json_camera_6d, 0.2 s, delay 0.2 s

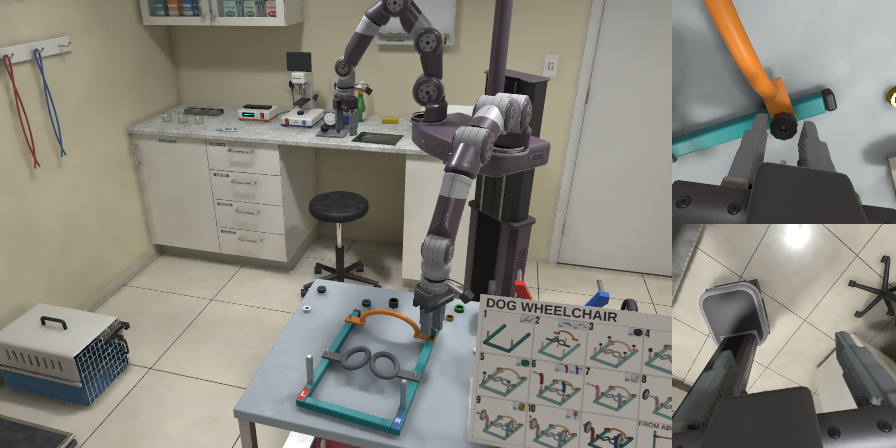R 38 -350 1982, 3 90 44, -47 -38 79, 94. L 241 260 1362, 2 90 44, 79 -28 54, 32. Base. Camera 898, -2 -90 -44
{"right": {"position": [0.038, -0.350, 1.982], "rotation": [-0.880, 0.231, -0.415, -0.475, -0.379, 0.794], "gripper": 0.094}, "left": {"position": [0.241, 0.260, 1.362], "rotation": [-0.610, -0.344, 0.714, 0.792, -0.282, 0.541], "gripper": 0.032}, "base": [0.000, 0.000, 0.000]}

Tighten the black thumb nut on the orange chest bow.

{"right": {"position": [0.038, -0.350, 1.982], "rotation": [-0.880, 0.230, -0.416, -0.474, -0.378, 0.795], "gripper": 0.094}, "left": {"position": [0.241, 0.260, 1.364], "rotation": [-1.000, 0.005, 0.031, 0.026, -0.446, 0.895], "gripper": 0.032}, "base": [0.000, 0.000, 0.000]}
